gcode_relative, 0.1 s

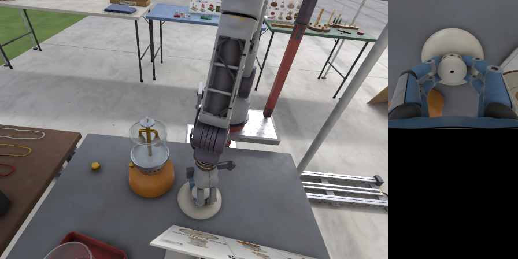R 672 -101 31, 0 0 -100, 95 32 0, 37, tips 19 -29 146, 18 25 146, -18 24 146, -18 -28 146. Base. Camera 1047 -144 623, -75 0 -66, -6 99 8

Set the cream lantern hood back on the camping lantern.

G91 G1 X0.0 Y0.0 Z2.8 A0.0 B0.0 C0.0 S22.5
